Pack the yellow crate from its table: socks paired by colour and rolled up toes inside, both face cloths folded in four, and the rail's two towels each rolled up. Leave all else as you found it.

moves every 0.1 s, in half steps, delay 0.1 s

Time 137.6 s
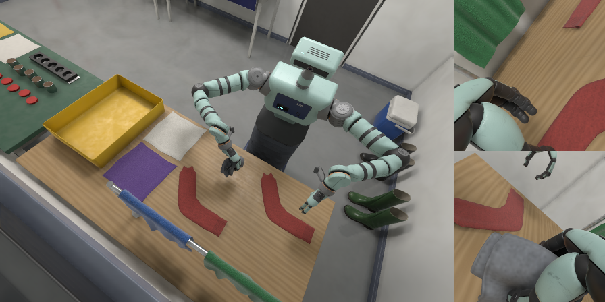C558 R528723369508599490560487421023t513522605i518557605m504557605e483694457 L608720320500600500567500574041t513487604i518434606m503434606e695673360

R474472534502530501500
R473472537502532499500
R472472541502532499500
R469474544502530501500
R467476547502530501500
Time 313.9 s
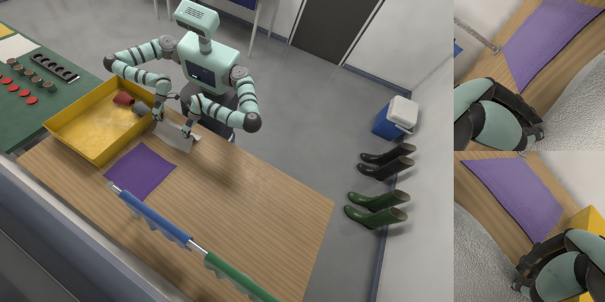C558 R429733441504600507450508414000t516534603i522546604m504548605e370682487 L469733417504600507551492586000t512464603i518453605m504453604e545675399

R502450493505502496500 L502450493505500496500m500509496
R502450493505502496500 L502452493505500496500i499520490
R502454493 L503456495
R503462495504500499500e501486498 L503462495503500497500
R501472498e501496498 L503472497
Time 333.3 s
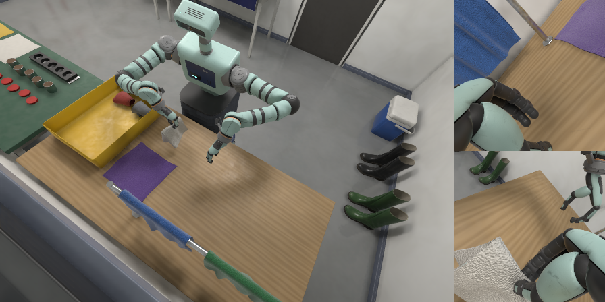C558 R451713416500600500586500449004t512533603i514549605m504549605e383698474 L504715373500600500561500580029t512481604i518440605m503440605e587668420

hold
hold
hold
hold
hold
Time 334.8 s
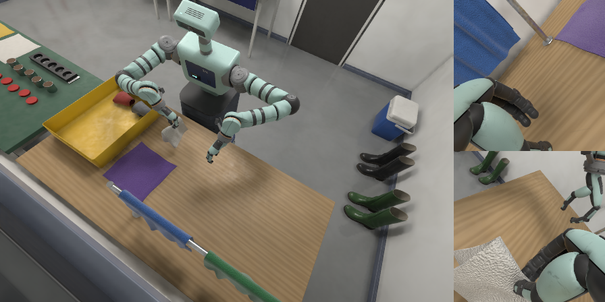C558 R451713416500600500586500449004t512533603i514549605m504549605e383698474 L504715373500600500561500580029t512481604i518440605m503440605e587668420

hold
hold
R491484505
R484470509501502502500
R478458510501502504500
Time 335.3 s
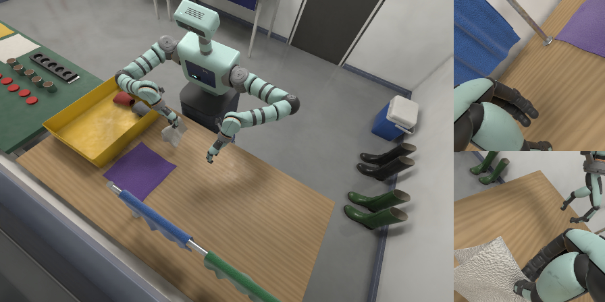C558 R450712416500600500586500449004t512533603i514549605m504549605e382695474 L504715373500600500561500580029t512481604i518440605m503440605e587668420

R472450512501500504500
R468446513501500504500
R465448516503502503500
R461452517503502503500
R459458518503500503500i503481491
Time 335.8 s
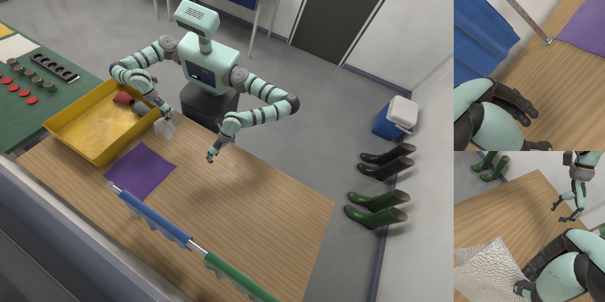C558 R443700419497600502585504448004t512533603i514549605m504549605e379686476 L504715373500600500561500580029t512481604i518440605m503440605e587668420

R457466518504500505500
R457474518t504526487
R454484521501502504500
R450492522501502504500e480502526
R443496526504500505500
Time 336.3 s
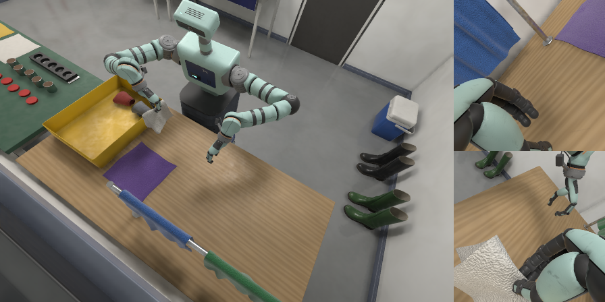C558 R429692423493600504584508447004t513533603i516549605m504549605e372680484 L504715373500600500561500580029t512481604i518440605m503440605e587668420

R437498528
R432498532503500503500
R426498533504500505500
R422498534
R421498537503500503500
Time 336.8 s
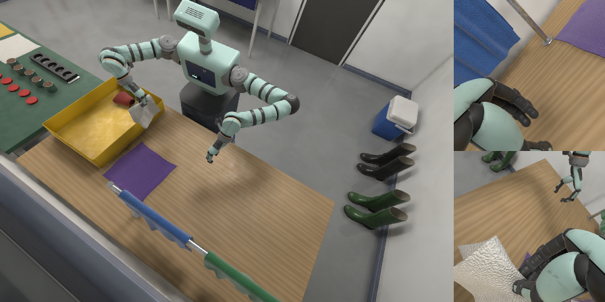C558 R410692431489599506584512447004t513532603i516549605m504549605e364680497 L504715373500600500561500580029t512481604i518440605m503440605e587667420

R417496538504500505500
R415496538
R413498539503500503500e486502546
R412498541504500505500e489500541
R413498539504500505500
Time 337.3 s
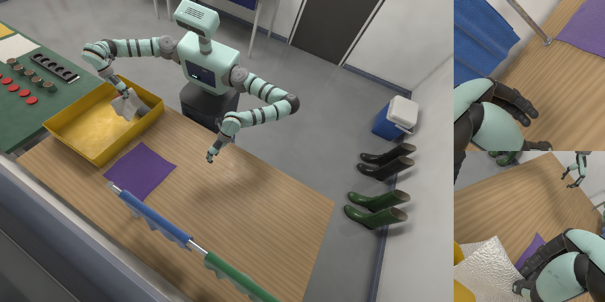C558 R387693441487599508584516448004t513532603i516549605m504549605e359679512 L504715373500600500561500580029t512481604i518440605m503440605e587668420

R413498539504500505500
R416496540
R418496540504500505500
R421498537
R424498534504500505500
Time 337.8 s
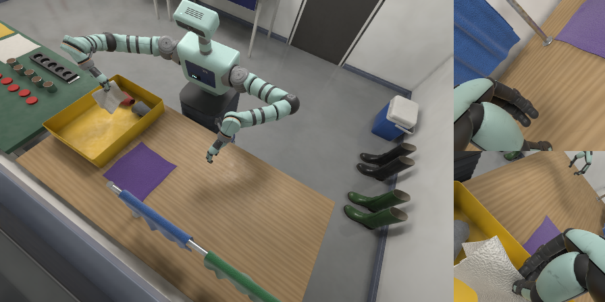C558 R363692451483598510583520448004t513532603i516549605m504549604e358676521 L503715373500600500561500580029t512481604i518440605m503440605e587668420

R428498533
R434498531502500506500
R440498529502500506500i500481491
R447496527504500505500
R455496523504500505500
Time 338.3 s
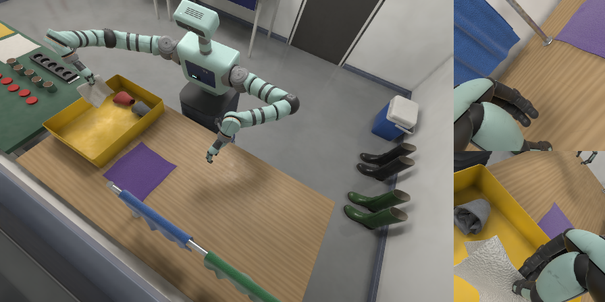C558 R344693459480597512583523448004t514532603i518548605m504549604e358674524 L503715373500600500561500580029t512481604i518440605m503440605e587668420

R462498519504500505500
R471500516504500505500
R479502514m500491496
R483512513501500504500
R484524511501500504500t502527486
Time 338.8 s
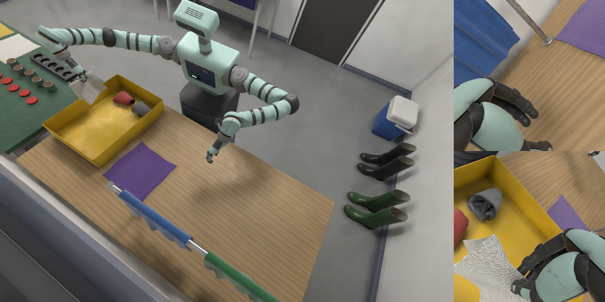C558 R335693464477596514582527449004t514532604i519548605m504548604e358674524 L503715373500600500561500580029t512481604i518440605m503440605e587668420

R484536511
R486546510501500502500
R490554509501500504500
R492558508
R494556508
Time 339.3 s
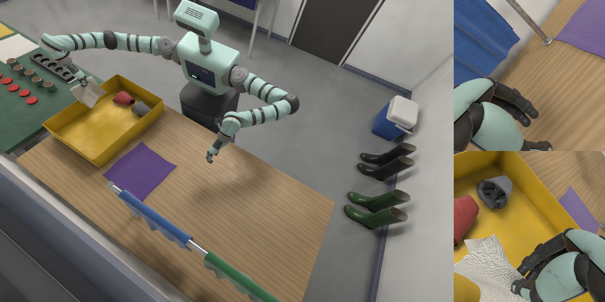C558 R330706466475596515581529449004t514532604i519548605m504548604e357681527 L503715373500600500561500580029t512481604i518440605m503440605e587668420

R498552507501500502500
R502542506
R501528504
R501512502
R502502501
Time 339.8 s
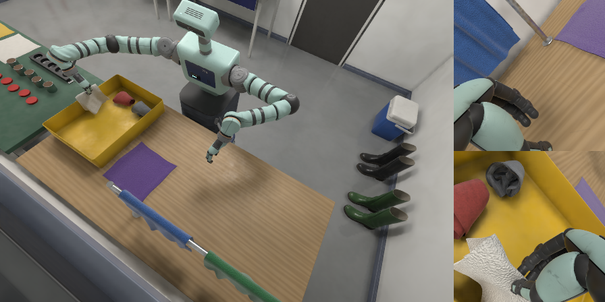C558 R329719467474595515581530449004t514532604i519548605m504548604e357686530 L503715373500600500561500580029t512481604i518440605m503440605e587668420

hold
hold
hold
hold
R502496501
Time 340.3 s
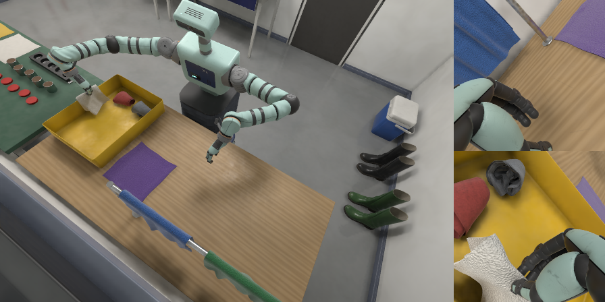C558 R329719467474595515581530449004t514532604i519548605m504548604e357686530 L503715373500600500561500580029t512481604i518440605m503440605e587668420

R504496501
hold
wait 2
R502496501
R504498501502500501500
R506506500503500503500
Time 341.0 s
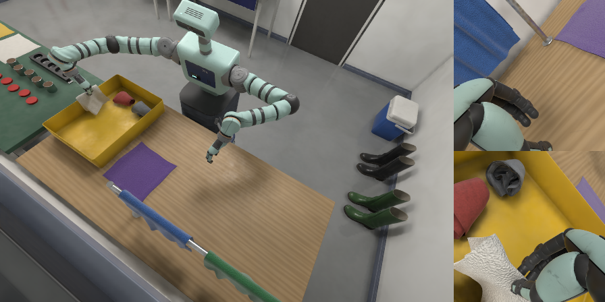C558 R330719467474595515581530449004t514532604i519548605m504548604e357686530 L503715373500600500561500580029t512481604i518440605m503440605e587668420

R510514497504500505500
R513520494504500505500e502524493
R517526493506498507500e502524491
R518528491507500509500
R520526490507500509500t502528486m500491496
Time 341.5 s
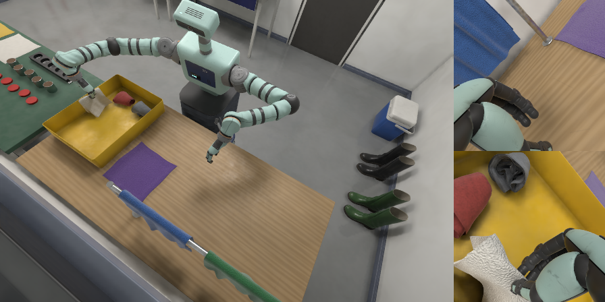C558 R332725465469593520579537451004t514531604i519548605m504548604e357691529 L503715373500600500561500580029t512481604i518440605m503440605e587668420

R524526489507500509500
R525526487507500510500
R525524487505500511500i498481491
R527524486505500511500
R527524486507500510500
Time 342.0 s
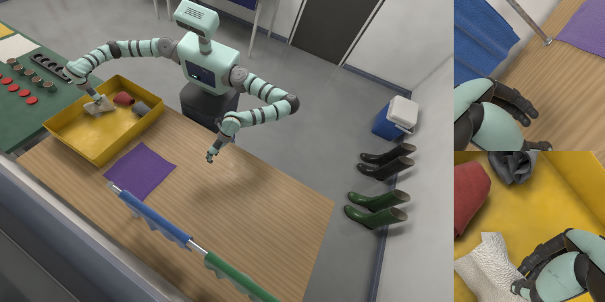C558 R338732462460588525575547454004t514531604i518547605m504547604e357694527 L503715373500600500561500580029t512481604i518440605m503440605e587668420

R527522484507500509500t503529485
R527522484507500509500
R527522486505500511500
R527522486506500513500
R525520487508500512500
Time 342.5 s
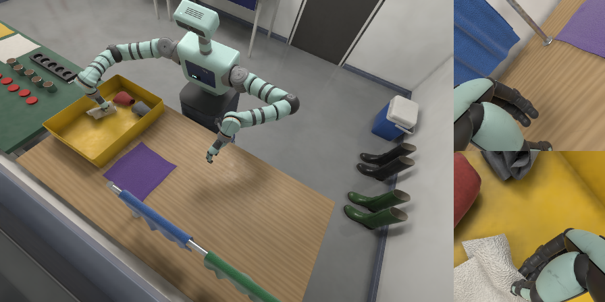C558 R345740457451582531570557457003t514531604i517547604m504547604e358698522 L503715373500600500561500580029t512481604i518440605m503440605e587668420

R525520487508500512500m500492496
R525520487508500512500
R523518487508500512500
R522516490508500512500
R520514490508500512500
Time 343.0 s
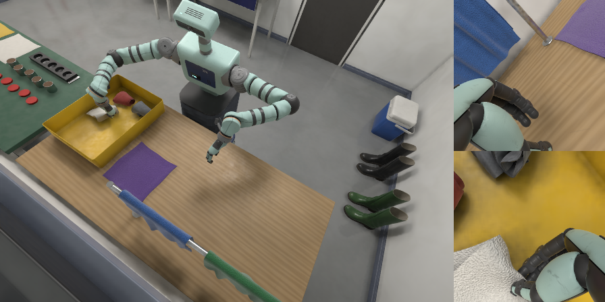C558 R351745453442573537562569462003t514530604i517546604m504546604e360701516 L503715373500600500561500580029t512481604i518440605m503440605e587668420

R516512491508500512500
R515512494508498512500
R513510494507500510500
R509508495505500511500
R508506498505500509500
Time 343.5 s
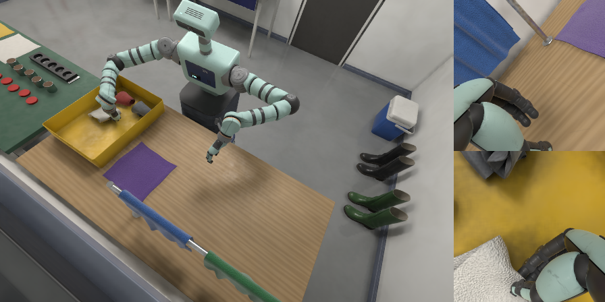C558 R355749451434563541554578467003t514530604i517546604m504546604e362702510 L504715373500600500561500580029t512481604i518440605m503440605e587668420

R506504498504500507500
R504502499
hold
hold
hold
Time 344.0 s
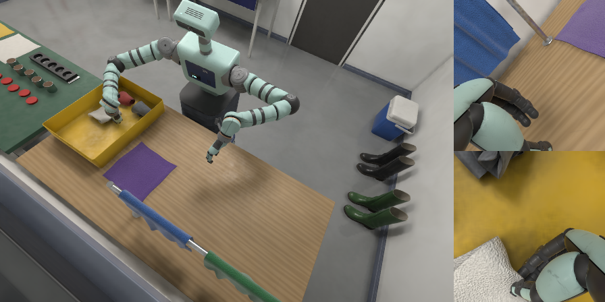C558 R356750450431559543550581469003t514530604i517546604m504546603e362703508 L504715373500600500561500580029t512481604i518440605m503440605e587668420

hold
hold
R499498504502500501500
hold
R501496502500500500500
hold
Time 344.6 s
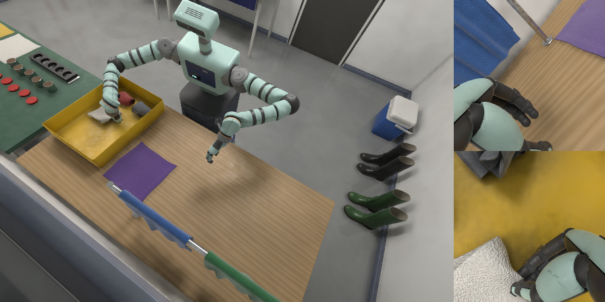C558 R356751451431558543550581470003t514530604i517546604m504546603e362703508 L504715373500600500561500580029t512481604i518440605m503440605e587668420

hold
R506494498497500497500
R511490495494500493500
R516488491493500491500
R520486490493500490500
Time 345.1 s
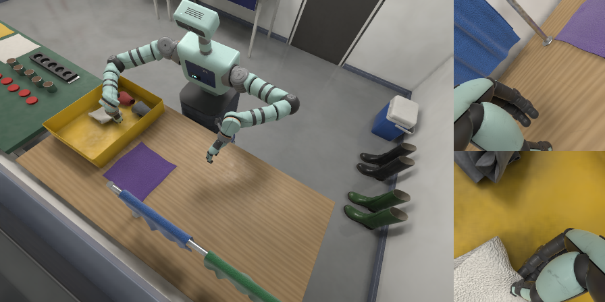C558 R358749449434563541553578467003t514530604i517546604m504546603e362702508 L503715373500600500561500580029t512481604i518440605m503440605e587668420

R521486488492500488500
R521486488492500488500
R521490488490500486500e505512495
R521492488490500486500
R522494490492500488500
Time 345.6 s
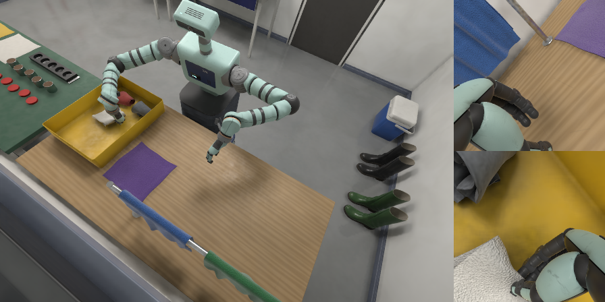C558 R364747445442574536563568461003t514530604i517546604m504546604e362703508 L504715373500600500561500580029t512481604i518440605m503440605e587668420

R522496490493500490500m500492496
R521496488493500490500
R521496488493500490500t503530485
R520498490493500490500
R520500490493500490500i499481491
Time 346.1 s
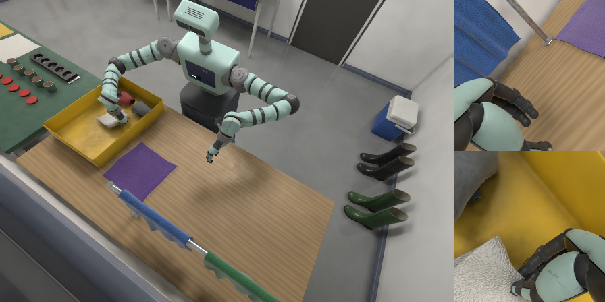C558 R370747442449580531568559458003t514531604i517547605m504546604e363704507 L504715373500600500561500580029t512481604i518440605m503440605e587668420

R520500490493500490500
R520502490493500490500m500491496
R516502491493500491500
R514502492493502491500
R513502494496500493500t502530484i497480490
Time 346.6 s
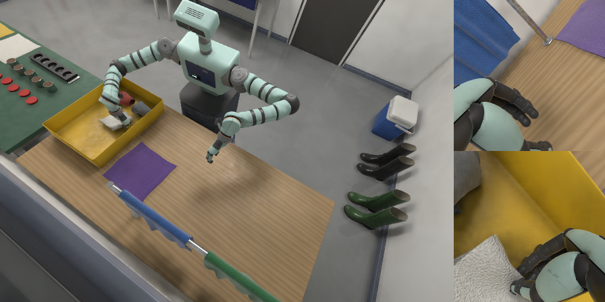C558 R376749438458587526574549454003t515531604i519547605m503546604e364708506 L504715373500600500561500580029t512481604i518440605m503440605e587668420

R510502497496500495500
R506500500
R502498501499500498500
hold
hold
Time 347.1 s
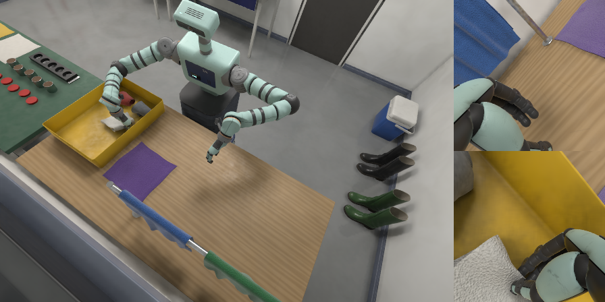C558 R377749437460588525575547453003t514531604i518547605m503546605e365709506 L504715373500600500561500580029t512481604i518440605m503440605e587668420

Rt502530485
Rt501523490i499485493m501494497
R501496502498500499500t499509497i499495498m500499499
Rt498499500i499501500m500503501
R501496504499500496500t498495500i498506500m500506501
R501496502499500496500t498497500i499502500m500503501
R501494502496500495500t498494499i500506499m500506499
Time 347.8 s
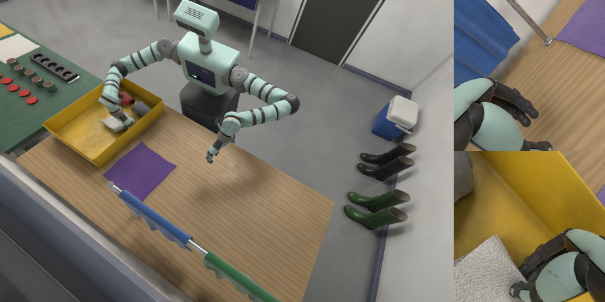C558 R377749437462590524576544453012t513527605i517552606m503551606e365709507 L504715373500600500561500580029t512481604i518440605m503440605e587668420

R502488501493498491500t499497500i500502500m500502500
R504480499490498488500t500496500i500504500m500504500
R506472498490500486500m500503500
R506468500492500486500t500497500i500503500m500503500
R504464501492502486500t500498500
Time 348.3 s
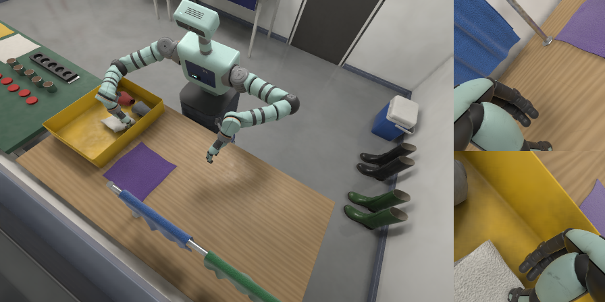C558 R379744437472595517581532450021t512523604i517556605m503556605e363708509 L504715373500600500561500580029t512481604i518440605m503440605e587668420

R501462502492508488500t500498500i500502500m500502500e497496505
R495460504493514491500t500498500i500502500m500502500
R491458507494518493500m500502500
R488454510493518491500t500498500i500502500m500502500
R486452510493518491500
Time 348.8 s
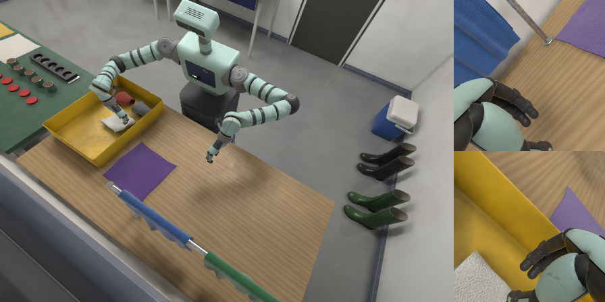C558 R377733437483598513576521438026t512520604i517559605m503559605e361705514 L504715373500600500561500580029t512481604i518440605m503440605e587668420

R488454510494520493500t501498500m500502500
R492460508494522493500i500501500
R495466505494522493500
R498474501495522495500t500499500
R499482496496522499500
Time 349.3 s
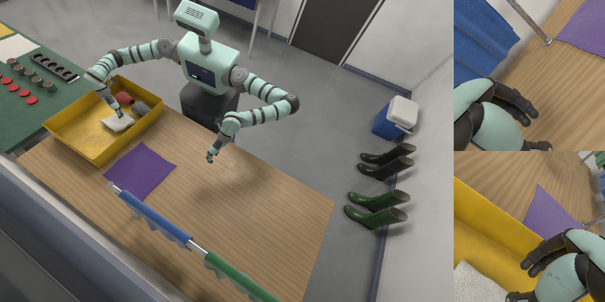C558 R375724438491599510563513423030t513518604i517561606m503561605e359700519 L503715373500600500561500580029t512481604i518440605m503440605e587668420

R500484494496520499500
R500484494496520499500
R500484492496520499500
R501484489498520499500
R503484487498522499500
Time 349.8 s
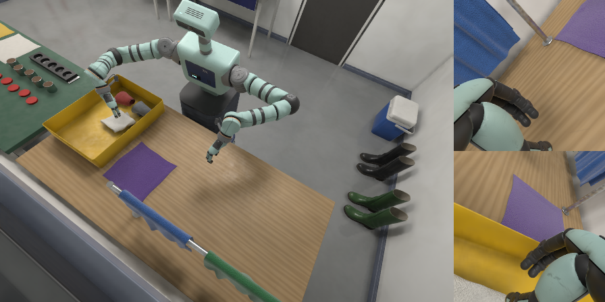C558 R375721436494599508548510413030t513518604i517561606m503561605e359699520 L503715373500600500561500580029t512481604i518440605m503440605e587668420

R502484485496522499500e503504489
R501486483496520499500
R501488481496520499500
R503488481496520499500
R502486479496520499500
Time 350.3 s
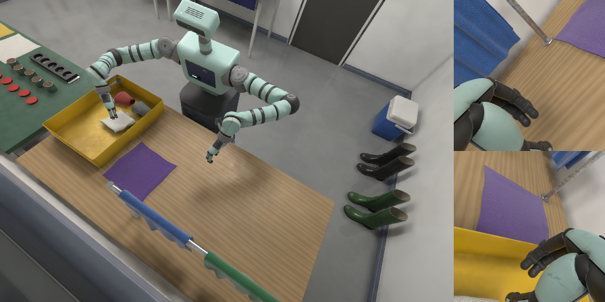C558 R376717430497600506528507404030t513518604i517561606m503561605e359698516 L503715373500600500561500580029t512481604i518440605m503440605e587668420

R502486477496520499500
R503486474496520499500
R505488474498522499500
R504488472496522499500
R504488463496526499500
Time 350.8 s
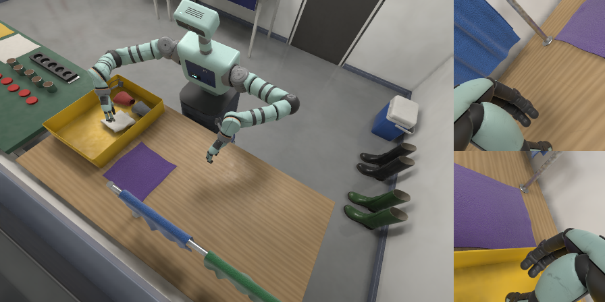C558 R377714422499600504508504400030t513518604i517561606m503561605e360696510 L504715373500600500561500580029t512481604i518440605m503440605e587667420

R506486457494530500500
R508488460494526500500
R506492469496520499500
R504494484498512501500
R501496498
